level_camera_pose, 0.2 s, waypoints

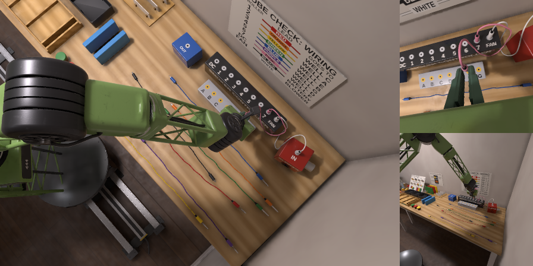R 131 1028 233, 39 84 38, 70 0 -71, 10. Camera 1188, -3 99 17, 100 3 0
R533757308539584538570500429010

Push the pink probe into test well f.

R531768309541583539568500427000
